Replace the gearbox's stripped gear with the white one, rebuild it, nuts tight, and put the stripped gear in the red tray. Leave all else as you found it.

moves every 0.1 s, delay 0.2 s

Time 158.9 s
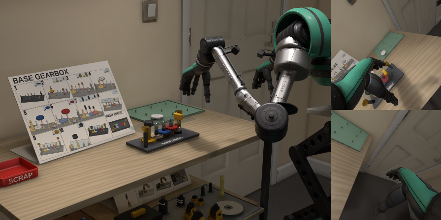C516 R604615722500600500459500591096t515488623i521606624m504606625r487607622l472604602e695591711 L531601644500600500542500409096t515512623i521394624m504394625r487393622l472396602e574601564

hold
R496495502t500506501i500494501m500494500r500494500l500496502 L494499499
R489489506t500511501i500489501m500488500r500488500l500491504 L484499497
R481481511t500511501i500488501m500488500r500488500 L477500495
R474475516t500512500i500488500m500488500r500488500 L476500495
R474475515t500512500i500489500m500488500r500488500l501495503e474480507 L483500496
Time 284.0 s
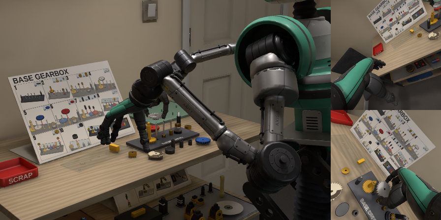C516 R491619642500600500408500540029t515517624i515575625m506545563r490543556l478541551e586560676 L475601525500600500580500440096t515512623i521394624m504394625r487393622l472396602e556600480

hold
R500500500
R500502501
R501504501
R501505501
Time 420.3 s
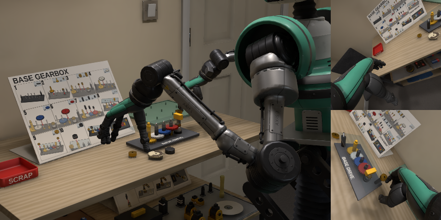C516 R524622670499600500404499528022t515521624i514570625m507544574r490541566l478539560e628564691 L475601525500600500580500440096t515512623i521394624m504394625r487393622l472396602e555600480

R486500490i500502500
R484500499i500503501
R485500505
R489499512i500504501
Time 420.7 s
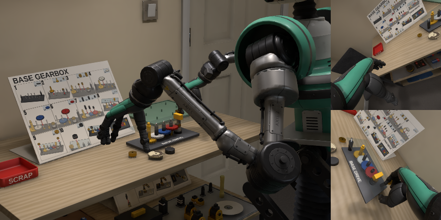C516 R520622665500600500404500527021t515521624i515570625m507544574r490541566l478539560e622566690 L475601525500600500580500440096t515512623i521394624m504394625r487393622l472396602e555600480

R494499516i499503500
R502500519i498505500
R510500520e513493503
R517501513
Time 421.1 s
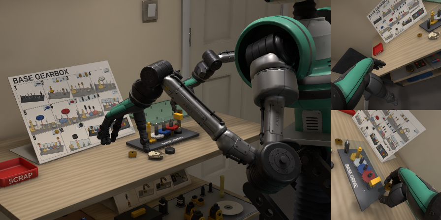C516 R516622669500600500404500527025t515521624i516577626m507544574r490541566l478539560e621566690 L475601525501600500580500440096t515512623i521394624m504394625r487393622l472396602e555600480

R519501504i499494499
R518501494i500492499
R514500487i501490499
R507500481i502490500
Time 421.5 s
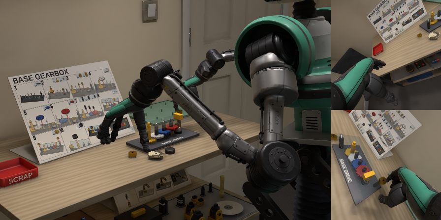C516 R522622673499600500404499528026t515521624i513580625m507544574r490541566l478539560e627564691 L475601525500600500580500440096t515512623i521394624m504394625r487393622l472396602e555600480

R499500478i502492500
R491500483
R486500490i500501500
R485500498i500503500
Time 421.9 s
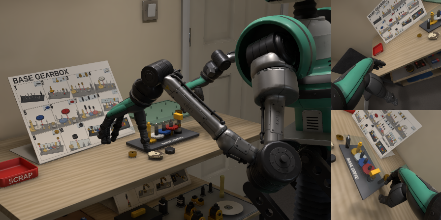C516 R523622666499600500404499528021t515521624i515570625m507544574r490541566l478539560e626565690 L475601525500600500580500440096t515512623i521394624m504394625r487393622l472396602e556600480

R485500505i500504500
R489500512
R494500517i499506501
R502500519i498506501
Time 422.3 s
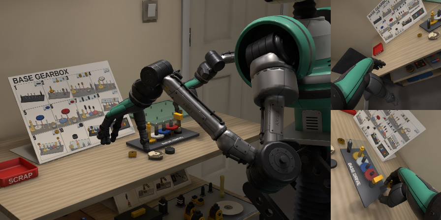C516 R517622666500600499404500527021t515521624i516570625m507544574r490541566l478539560e620566689 L475601525500600500580500440096t515512623i521394624m504394625r487393622l472396602e556600480

R509500520
R516501513i498498500
R520501504i499494499
R518500495i500491499e514495502
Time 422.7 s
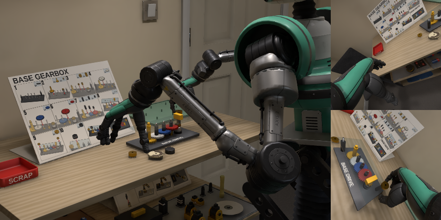C516 R518622672500600500404500527026t515521624i515581626m507544574r490541566l478539560e624565690 L475601525501600500580500440096t515512623i521394624m504394625r487393622l472396602e555600480

R514500487i501489499
R507500481i502490499
R500500478i502492499
R491500483i501498500
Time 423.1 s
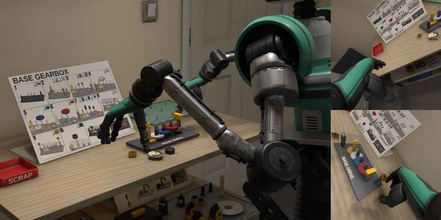C516 R524622671499600500404499528023t515521624i514573625m507544574r490541566l478539560e628564690 L475601525500600500580500440096t515512623i521394624m504394625r487393622l472396602e556600480

R486500490i500502501
R484500499i500504501
R485500505
R490499512
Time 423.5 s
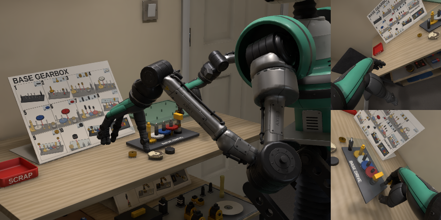C516 R519622665500600500404500527021t515521624i516570625m507544574r490541566l478539560e622566690 L475601525500600500580500440096t515512623i521394624m504394625r487393622l472396602e556600480

R496500516i499505500
R500500514i498505500
hold
hold
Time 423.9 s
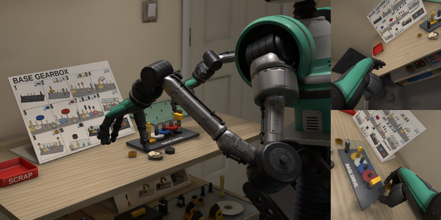C516 R516622668500600500404500527024t515521624i516577626m507544574r490541566l478539560e621566689 L475601525501600500580500440096t515512623i521394624m504394625r487393622l472396602e556600480

Ri498496500
Ri499494500
Ri499492500
Ri500491499
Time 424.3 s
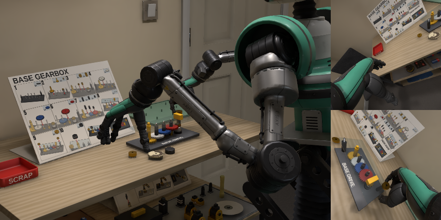C516 R516622669499600500404499527026t515521624i514580626m507544574r490541566l478539560e621565690 L475601525500600500580500440096t515512623i521394624m504394625r487393622l472396602e556600480

R503501503i500490499
R506501508i501489499
R511501512
R517501510i501488498
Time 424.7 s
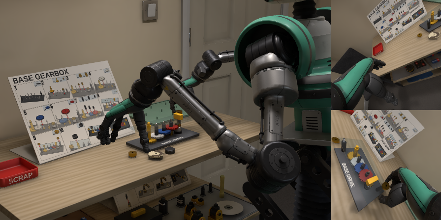C516 R516622670499600500404499527025t515521624i514578626m507544574r490541566l478539560e622565690 L475601525501600500580500440096t515512623i521394624m504394625r487393622l472396602e556600480

R520501502i501486498
R518500492i502486498
R512500485
R505500483i501500500e499499500
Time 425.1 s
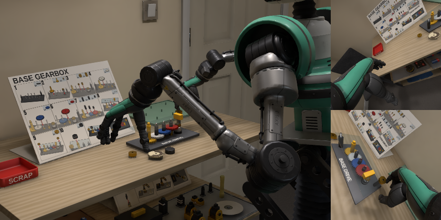C516 R522622673499600500404499528022t515521624i514571625m507544574r490541566l478539560e628565690 L475601525500600500580500440096t515512623i521394624m504394625r487393622l472396602e556600480

R498500484i500506501e492499500
R491500487i500507501
R486500492i499506501
R483499499
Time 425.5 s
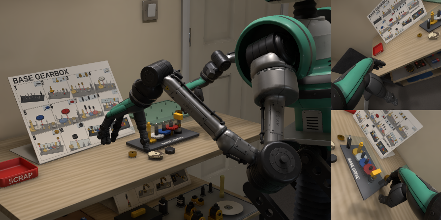C516 R523622666500600500404500528021t515521624i516569625m507544574r490541566l478539560e625565690 L475601525500600500580500440096t515512623i521394624m504394625r487393622l472396602e556600480

R485499506
R491500513
R497500516i499503500
R500500514
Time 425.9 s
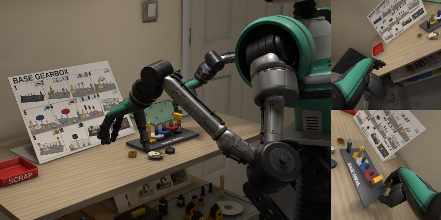C516 R517622666500600500404500527022t515521624i516571625m507544574r490541566l478539560e620566689 L475601525500600500580500440096t515512623i521394624m504394625r487393622l472396602e556600480

Ri498502500
Ri498497500
hold
Ri499494500
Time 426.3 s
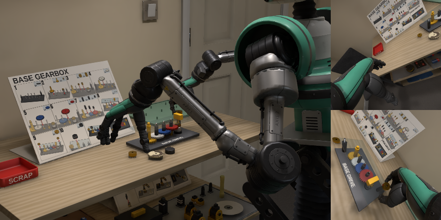C516 R516622669499600500404500527025t515521624i515578626m507544574r490541566l478539560e621565690 L475601525500600500580500440096t515512623i521394624m504394625r487393622l472396602e555600480

Ri500492499
R501501502500498499500
R494502504500491499500i501491499
R490502504500482499500i501491499
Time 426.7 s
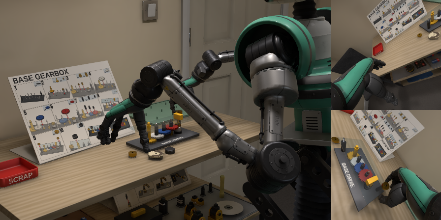C516 R516622670499600500404499527025t515521624i514578626m507544574r490541566l478539560e621565690 L475601525501600500580500440096t515512623i521394624m504394625r487393622l472396602e555600480

R493501503500470500500i501493499e496491501
R497500501500462501500i500499500e497490502
R499499501500459501500i500503500
R500500500499458501500i500504501
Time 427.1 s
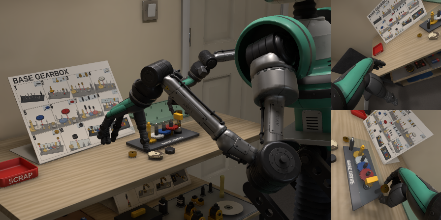C516 R513623671501600500401501488021t515521624i515569625m507544574r490541566l478539560e619562690 L475601525500600500580500440096t515512623i521394624m504394625r487393622l472396602e556600480

R500498500499467501500
R500499499499483501500
hold
hold
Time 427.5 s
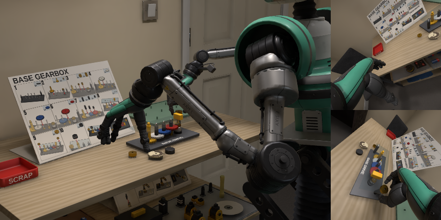C516 R513622671500600500415500448023t515521624i515573626m507544574r490541566l478539560e615564689 L475601525500600500580500440096t515512623i521394624m504394625r487393622l472396602e555600480

hold
hold
hold
R501501501
hold
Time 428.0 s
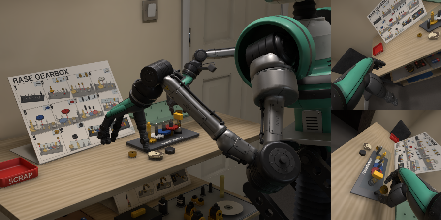C516 R513622671500600499415499447023t515521624i515573626m507544574r490541566l478539560e615564689 L475601525500600500580500440096t515512623i521394624m504394625r487393622l472396602e555600480

hold
hold
R500499500501500499500
R501498501t500503500i500496500
Rt500505500i500494500
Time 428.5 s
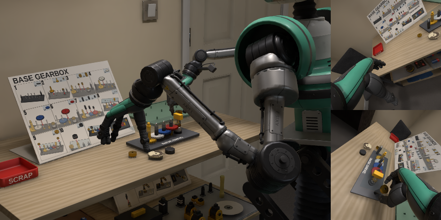C516 R513623671500600500415500447023t515521624i515573626m507544574r490541566l478539560e615564689 L475601525500600500580500440096t515512623i521394624m504394625r487393622l472396602e555600480

Rt500505500i500494500
Rt500505500i500494500
Rt500504500i500494500
Rt500504500i500499499
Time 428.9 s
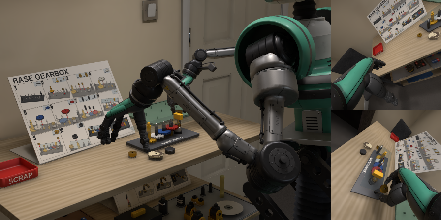C516 R514622671500600500415501447015t516525624i515568626m507544574r490541566l478539560e615564689 L475601525500600500580500440096t515512623i521394624m504394625r487393622l472396602e555600480

R500500500t500502500
Rt500507498i501490497m500500499r500500499l500500499
Rt500514496i502482495m500500497r500500497l501500497
Rt501519494i503476493
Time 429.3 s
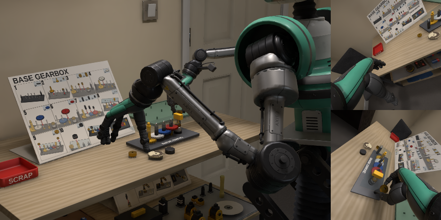C516 R513622671500600500415501447012t516528625i515567625m507544574r490541566l478539559e615564689 L475601525500600500580500440096t515512623i521394624m504394625r487393622l472396602e555600480

R500500500500502500500t502519494m500500497r500500497
R500500501500510500500i503479493m500500497r500500497l501501497
R501500501500519500500m500500497
R501500501500524500500m500500497r500500497
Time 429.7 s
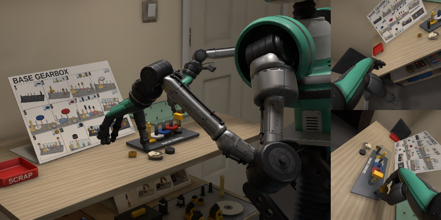C516 R513622671500600500413500451010t515528624i515564625m507544570r490540562l479539556e615564689 L475601525500600500580500440096t515512623i521394624m504394625r487393622l472396602e555600480

R501500501500524500500m500500497r500500497l500500498e508492503
R501500501500524500500
R501499501500523500500m500500497r500501497l500500498
R501499500500516500500
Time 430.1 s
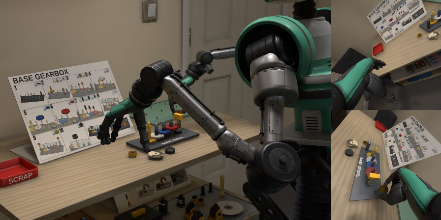C516 R513622671500600500401500483010t515529624i515564625m507544567r491540559l479540553e619561690 L475601525500600500580500440096t515512623i521394624m504394625r487393622l472396602e555600480

hold
Rm500501498r499501499l500501499
hold
R501500501501501500500
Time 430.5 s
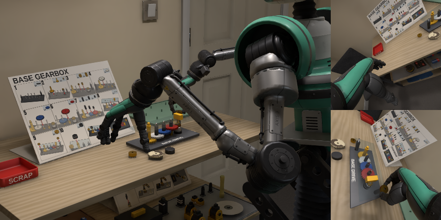C516 R513622671500600500400500497011t515529624i515564625m507544564r490542557l479541552e619561690 L475601525501600500580500440096t515512623i521394624m504394625r487393622l472396602e555600480

R501500500501511499500r500501499l500501499
R501500500500522499500
R501500500500528499500
R501500500500530500500
R501500500501530500500e488504496
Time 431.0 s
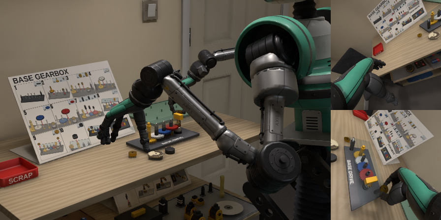C516 R513622671500600500401500517011t516529624i515564625m507545563r490543556l478542551e618563690 L475601525500600500580500440096t515512623i521394624m504394625r487393622l472396602e555600480

R501499500501528500500
R501499500501518500500
hold
hold
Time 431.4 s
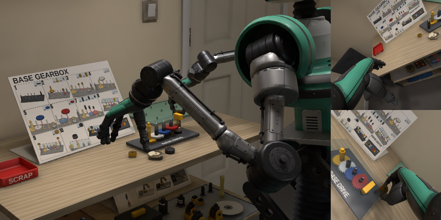C516 R513622671500600500416500554011t515529624i515564625m507545563r490543556l478542551e614564688 L475601525500600500580500440096t515512623i521394624m504394625r487393622l472396602e556599480

R501499500500500499500
hold
hold
R501500500500512500500
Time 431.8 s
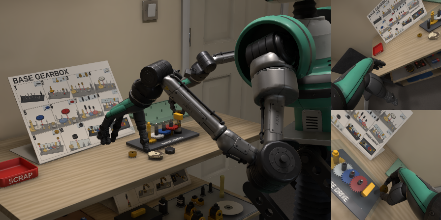C516 R513622671500600500417500556011t515529624i515564625m507545563r490543556l478542551e613564688 L475601525500600500580500440096t515512623i521394624m504394625r487393622l472396602e556599480

R501500500500523500500
R501500500500528499500
R501500500500528499500e477503492
R501500500500529499500
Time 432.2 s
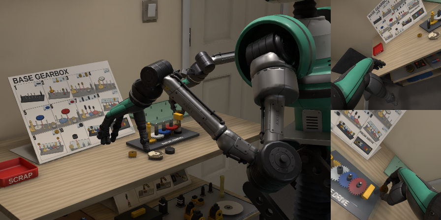C516 R513622671500600500430500571011t514529624i515564625m507545563r490543556l478542551e608566686 L475601525500600500580500440096t515512623i521394624m504394625r487393622l472396602e556599480

R502499500500527499500
R502499499500518499500t506520494
hold
hold
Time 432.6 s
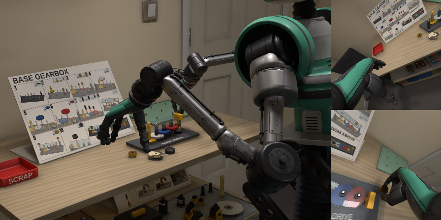C516 R513622671500600500461500592011t512528624i515564625m507545563r490543556l478542551e600568683 L475601525501600500580500440096t515512623i521394624m504394625r487393622l472396602e555600480

R503500500
R503500500500501500500
R502500500500507500500
R502500500500512499500t507520493i503480493
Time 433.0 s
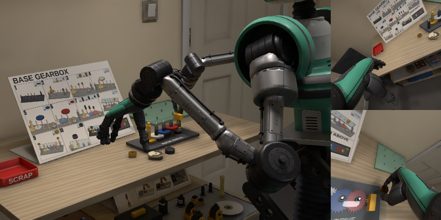C516 R512622671500600500464500593011t512528624i515564625m507545563r490543556l478542551e600568683 L475601525501600500580500440096t515512623i521394624m504394625r487393622l472396602e555600480

R502500500500515499500
R503500500500515499500
R504500500500510499500
hold
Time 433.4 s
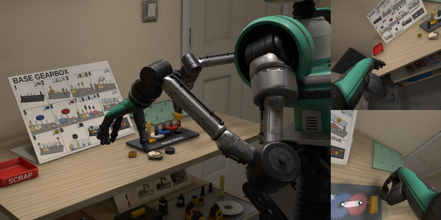C516 R512622671500600500479499598009t516530624i515564625m507545563r490543556l478542551e596570680 L475601525501600500580500440096t515512623i521394624m504394625r487393622l472396602e555600480

hold
hold
R504500500500508499500
R504500500500514499500e490500494
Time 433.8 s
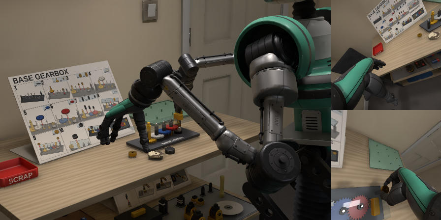C516 R512622671500600501485499599009t516530623i515564625m507545563r490543556l478542551e595570679 L475601525501600500580500440096t515512623i521394624m504394625r487393622l472396602e555600480

R504500500500517499500e488500492
R504500500499517499500
R504500500499511499500
R504500500500505499500
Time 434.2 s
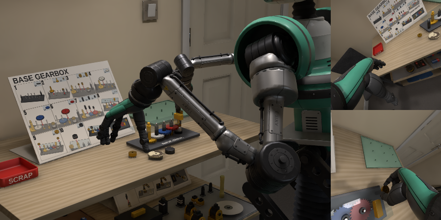C516 R512622671500600500506500600009t514530623i515563625m507545563r490543556l478542551e590570676 L475601525501600500580500440096t515512623i521394624m504394625r487393622l472396602e555600480

hold
hold
R504499499499507499500
R505500499499514499500
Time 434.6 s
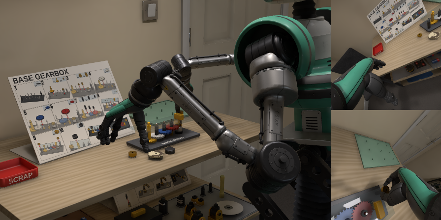C516 R512622671500600501510499600010t514529623i515563625m507545563r490543556l478542551e590571676 L475601525501600500580500440096t515512623i521394624m504394625r487393622l472396602e556600480

R504500499500518499500e490499492
R504500499500517499500t508520494i503483494e489493494
R503499498500510499500t501515496
Rt498513496i502484495
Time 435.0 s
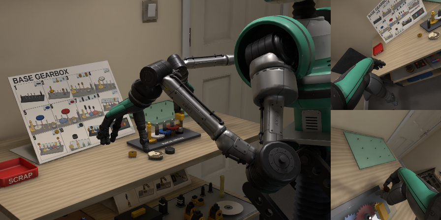C516 R513623672500600501531499595003t520535622i516560624m507545563r490543556l478542551e586570673 L475601525501600500580500440096t515512623i521394624m504394625r487393622l472396602e556600480

R503499498499501500500t495511496i502484494
R502499497499500500500t495505498i502486495
Rt496505499i503486495
Rt496506498
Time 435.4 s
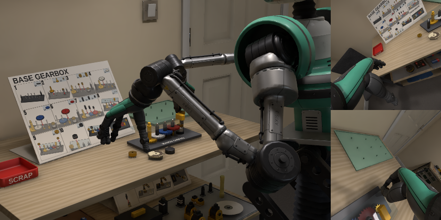C516 R513622672500600501535499594000t521544620i517554623m507545563r490543556l478542551e585570673 L475601525500600500580500440096t515512623i521394624m504394625r487393622l472396602e555600480

R501500496499501500500t496507498i502486494
R502500497499506500500i501486494
R503500496499512499500t496506498e491492495
R503500496499516499500e488485494
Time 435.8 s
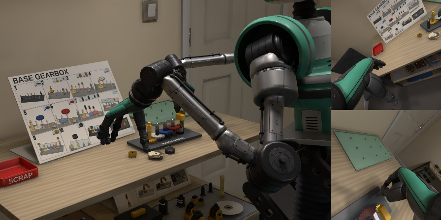C516 R513622672500600501538499592000t521546620i517551623m507545563r490543556l478542551e585570672 L475601525501600500580500440096t515512623i521394624m504394625r487393622l472396602e555600480

R502500497499515499500t496506498i502486494e489484495
R502500497499509500500
hold
Rt496507497
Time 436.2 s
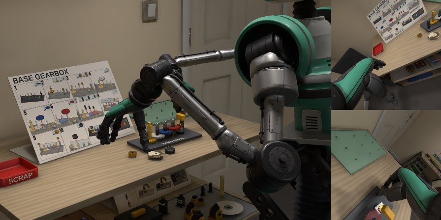C516 R513622672500600501555499583000t521546620i517552624m507545563r490543556l478542551e581565670 L475601525501600500580500440096t515512623i521394624m504394625r487393622l472396602e556600480

R502500496499500499500t494494504i499501502m499499511r500498510l501497509
Ri500501502
Ri500499501
R501499499500500500500t495498502
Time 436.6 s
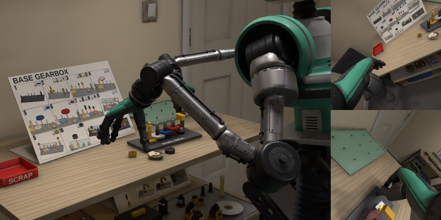C516 R513622672500600501557499582000t520545622i517552625m506543571r490540563l479539557e580565670 L475601525501600500580500440096t515512623i521394624m504394625r487393622l472396602e556600480

Rt496503499i501493498
R501500499t497512495i502486494m500500497r500500497l500500498
Rt499519491i504479490l501500497
R501499500500500500500i504481491m500500497
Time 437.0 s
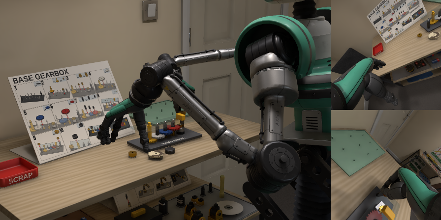C516 R513622673500600502557499582000t519543624i517549625m506544572r490541564l479539558e580565670 L475601525501600500580500440096t515512623i521394624m504394625r487393622l472396602e556600480

Rm500500497r500500497l501501497
Ri504482492m500500497
Rt498516493m500500497r500500497l500500498
R500500500500500500500t497515492i503482491m500500497r500500497l500500498
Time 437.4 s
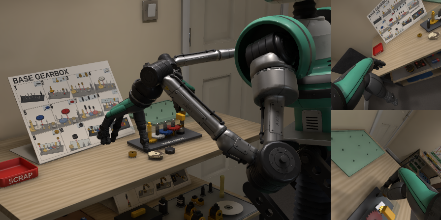C516 R514622673500600502557498582000t520544623i517550625m506544569r490541561l479539555e580565670 L475601525500600500580500440096t515512623i521394624m504394625r487393622l472396602e556600480

Rt497514492m500500497l500500498
Ri503482492m500500497r500501497l500501498
Rt497514493i502483492m500500497l500501498
Rt497513493m500501498
